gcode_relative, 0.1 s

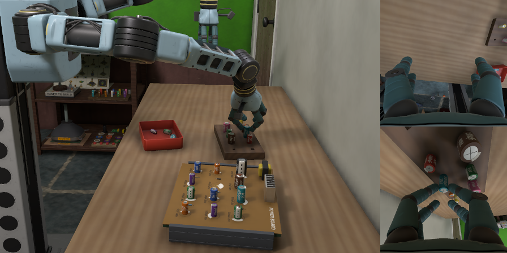R 632 -137 64, 22 45 -87, -90 44 0, 15, tips 19 -16 131, 19 16 131, -19 16 131, -19 -16 131. L 543 178 232, 0 0 -100, 0 -100 0, 112, tips 19 66 131, 19 -66 131, -19 -66 131, -19 66 131. Base. Camera 359 -1288 480, 8 93 -35, 100 -8 2

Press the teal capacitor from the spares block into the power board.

T1 G91 G1 X0.0 Y0.0 Z0.0 A0.0 B0.0 C0.0 S9.1
